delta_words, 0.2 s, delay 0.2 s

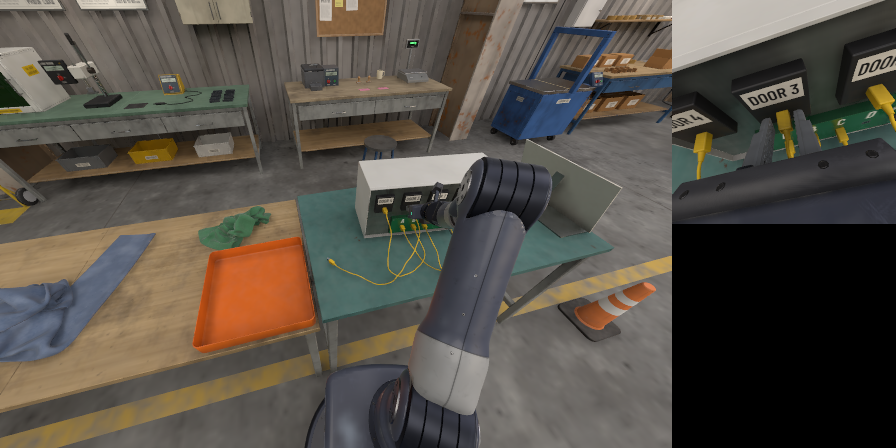R 303 574 667, -10 57 81, 99 -1 13, 27. Base. Head 0 45. Camera 760, 0 70 71, 100 0 0

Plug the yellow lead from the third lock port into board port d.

R right 2 up 7 near 9 B500500500 E501500
